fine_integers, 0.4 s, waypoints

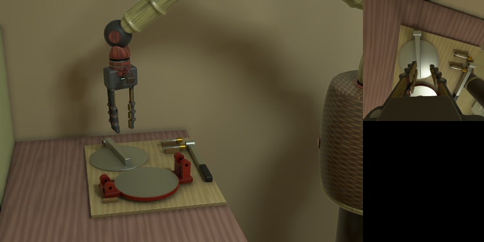R 795 45 125, -2 -1 -100, -77 -64 2, 38. Camera 308 1539 734, 19 -91 -36, -98 -20 0
79506,4540,12494,28332,-13260,-166,3797

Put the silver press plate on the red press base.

81537,5670,9751,28110,-13910,-8,3797
